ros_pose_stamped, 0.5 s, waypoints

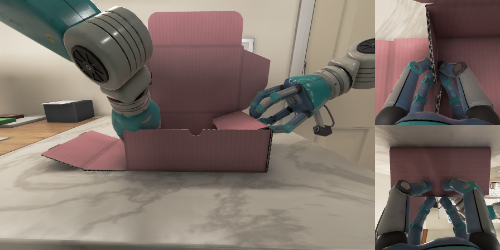R 496 -99 76, -6 87 -48, -73 29 62, 21, tips 0 -20 122, 20 0 123, 0 15 119, -13 0 119. L 492 136 19, 63 11 -76, 60 -69 40, 1, tips 0 7 123, 9 0 124, 0 -7 123, -8 0 123. Base. Head 6 15. Camera 169 9 145, 96 10 -26, 10 -99 0
right_pose: {position: {x: 0.4965, y: -0.0992, z: 0.0758}, orientation: {x: -0.357, y: 0.783, z: 0.476, w: 0.181}}
right_gripper: {position: 0.0214}
right_thumb: {thumb_x: 0.0000, thumb_y: -0.0200, thumb_z: 0.1223}
right_index: {index_x: 0.0197, index_y: 0.0000, index_z: 0.1227}
right_middle: {middle_x: 0.0000, middle_y: 0.0148, middle_z: 0.1188}
right_ring: {ring_x: -0.0127, ring_y: 0.0000, ring_z: 0.1186}
left_pose: {position: {x: 0.4918, y: 0.1363, z: 0.0188}, orientation: {x: 0.858, y: 0.382, z: 0.332, w: 0.084}}
left_gripper: {position: 0.0009}
left_thumb: {thumb_x: 0.0000, thumb_y: 0.0070, thumb_z: 0.1231}
left_index: {index_x: 0.0090, index_y: 0.0000, index_z: 0.1236}
left_middle: {middle_x: 0.0000, middle_y: -0.0074, middle_z: 0.1232}
left_ring: {ring_x: -0.0083, ring_y: 0.0000, ring_z: 0.1225}
base: {forward: 0.0000, left: 0.0000, turn_left: 0.000}
head: {pan: 0.103, tilt: 0.261}

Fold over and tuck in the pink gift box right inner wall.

right_pose: {position: {x: 0.4988, y: -0.0989, z: 0.0747}, orientation: {x: -0.356, y: 0.784, z: 0.476, w: 0.181}}
right_gripper: {position: 0.0378}
right_thumb: {thumb_x: 0.0000, thumb_y: -0.0221, thumb_z: 0.1228}
right_index: {index_x: 0.0216, index_y: 0.0000, index_z: 0.1231}
right_middle: {middle_x: 0.0000, middle_y: 0.0280, middle_z: 0.1255}
right_ring: {ring_x: -0.0282, ring_y: 0.0000, ring_z: 0.1254}
left_pose: {position: {x: 0.4935, y: 0.1373, z: 0.0174}, orientation: {x: 0.859, y: 0.382, z: 0.332, w: 0.084}}
left_gripper: {position: 0.0000}
left_thumb: {thumb_x: 0.0000, thumb_y: -0.0021, thumb_z: 0.1181}
left_index: {index_x: -0.0060, index_y: 0.0020, index_z: 0.1147}
left_middle: {middle_x: 0.0020, middle_y: 0.0067, middle_z: 0.1145}
left_ring: {ring_x: 0.0048, ring_y: 0.0020, ring_z: 0.1147}
